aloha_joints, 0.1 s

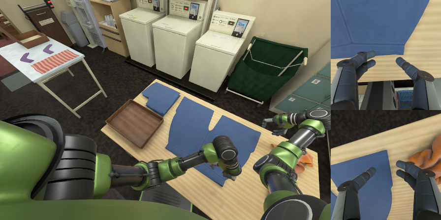R joints 39 37 70 42 -106 92, 599 -552 913, 6 -2 -100, -50 -86 -1, 45, tips 0 -31 145, 12 31 146, -12 31 146. L joints -60 16 105 34 -96 131, 276 -242 911, 0 0 -100, -50 -87 0, 45, tips 0 31 146, 12 -30 147, -12 -30 147. Torso joints 608. Base. Head 14 54. Camera 114 5 1604, 56 15 -82, 25 -97 -1
[-1.055, 0.271, 1.825, 0.589, -1.668, 2.290, 0.35, 0.000, 0.031, 0.146, 0.012, -0.030, 0.147, -0.012, -0.030, 0.147, 0.686, 0.652, 1.229, 0.740, -1.851, 1.608, 0.35, 0.000, -0.031, 0.145, 0.012, 0.031, 0.146, -0.012, 0.031, 0.146, 0.608, 0.000, 0.000, 0.000, 0.249, 0.950]

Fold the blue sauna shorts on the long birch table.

[-1.061, 0.272, 1.815, 0.586, -1.657, 2.289, 0.36, 0.000, 0.032, 0.146, 0.012, -0.031, 0.147, -0.012, -0.031, 0.147, 0.685, 0.652, 1.221, 0.738, -1.844, 1.604, 0.35, 0.000, -0.031, 0.145, 0.012, 0.030, 0.147, -0.012, 0.030, 0.147, 0.608, 0.000, 0.000, 0.000, 0.251, 0.950]
